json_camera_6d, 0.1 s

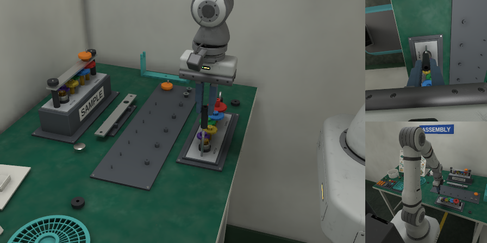R 50 -30 845, -3 84 54, -96 -18 22, 15. Base. Camera 568, 3 -84 -54
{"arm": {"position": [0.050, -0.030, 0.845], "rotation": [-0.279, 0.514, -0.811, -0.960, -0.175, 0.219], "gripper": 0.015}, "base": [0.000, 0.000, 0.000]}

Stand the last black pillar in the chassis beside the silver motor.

{"arm": {"position": [0.049, -0.028, 0.845], "rotation": [-0.279, 0.514, -0.811, -0.960, -0.175, 0.219], "gripper": 0.000}, "base": [0.000, 0.000, 0.000]}
